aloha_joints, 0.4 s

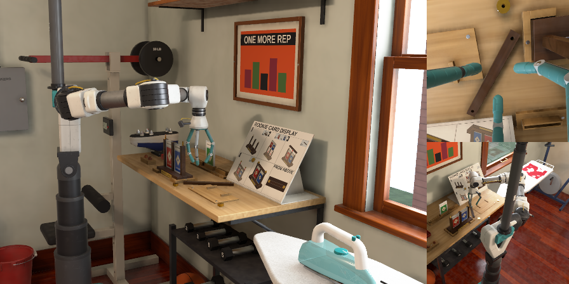R joints 103 47 -102 112 97 -84 0, 550 -188 107, 0 0 -100, 43 90 0, 51, tips 0 -32 199, 28 16 199, -28 16 199. Torso joints 435. Base. Camera -13 -2207 590, 29 94 -19, 96 -30 1
[1.799, 0.816, -1.778, 1.958, 1.690, -1.470, -0.003, 0.29, 0.000, -0.032, 0.199, 0.028, 0.016, 0.199, -0.028, 0.016, 0.199, 0.435, 0.000, 0.000, 0.000]

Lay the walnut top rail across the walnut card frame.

[1.687, 0.778, -1.818, 1.913, 1.586, -1.388, -0.035, 0.27, 0.000, -0.030, 0.199, 0.026, 0.015, 0.199, -0.026, 0.016, 0.199, 0.436, 0.000, 0.000, 0.000]
